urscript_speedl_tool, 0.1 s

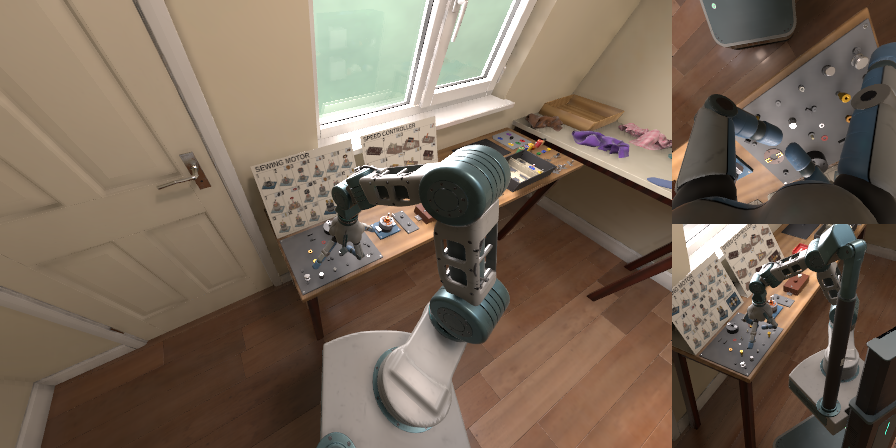R 34 653 434, 0 100 0, -60 0 80, 12, tips 0 -15 128, 124 0 138, 0 15 128, -124 0 138. Base. Head -1 50. Camera 1496, 0 77 64, 100 0 0

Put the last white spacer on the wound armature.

speedl(in_tool([0.120, -0.011, 0.109, 0.03, 0.00, -0.10]), a=5)
rq_move(236)
set_thumb([0.000, 0.000, 0.000])
set_index([0.000, 0.000, 0.000])
set_middle([0.000, 0.000, 0.000])
set_ring([0.000, 0.000, 0.000])
set_base([0.000, 0.000, 0.00])
set_head([0.00, 0.00])
